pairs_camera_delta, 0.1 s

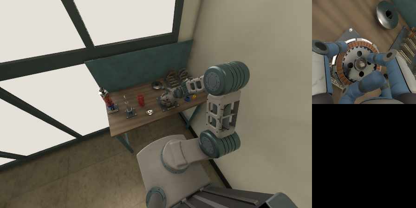R 106 -64 874, -22 3 97, 92 -32 22, 94, tips 0 -58 157, 22 0 158, 0 55 159, 24 0 98. Base. Camera 750, 0 -59 -81

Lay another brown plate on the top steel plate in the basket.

position x=+0 y=+2 z=+3 rotation rx=+0.0 ry=+0.1 rz=+0.0 grip=-15 thumb thumb_x=+0 thumb_y=+13 thumb_z=-1 index index_x=+0 index_y=+0 index_z=+0 middle middle_x=+0 middle_y=-19 middle_z=-3 ring ring_x=+0 ring_y=+0 ring_z=+1 | base forward=+0 left=+0 turn_left=+0.0
